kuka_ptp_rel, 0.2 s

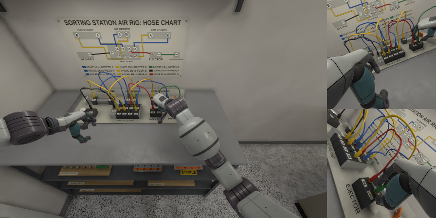R joints 32 14 -33 104 10 -56 -1, 730 22 77, 46 0 -89, 72 58 37, 29, tips 21 35 153, 34 81 154, 9 87 155. L joints 41 91 -57 132 44 -35 67, 489 352 139, 6 -27 -96, -100 0 -6, 35, tips 23 -20 140, 23 -96 141, 9 -55 93. Torso joints 563. Base. Head 0 45. Camera 117 0 665, 71 0 -71, 0 -100 0

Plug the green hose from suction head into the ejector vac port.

R: PTP_REL {A1 2.49, A2 2.63, A3 -1.00, A4 0.63, A5 7.93, A6 -0.09, A7 -3.72}
R: GRIP(25.7)
R: SET_middle({middle_x -1.0, middle_y -2.6, middle_z 0.0})
L: PTP_REL {A1 -1.31, A2 4.86, A3 -0.31, A4 -1.98, A5 5.20, A6 6.21, A7 -4.83}
